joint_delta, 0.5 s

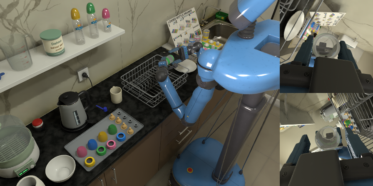R joints 8 9 125 75 -86 64, 503 -57 214, 36 92 -14, -34 -1 -94, 80. L joints -1 4 134 56 -77 72, 500 25 214, 53 -82 -19, 34 0 94, 56. Torso joints 590. Base. Camera -331 1143 1152, 52 -54 -66, -73 -69 -1

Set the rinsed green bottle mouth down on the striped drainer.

R467495501480526505500 L501501500501499500488 B500500500
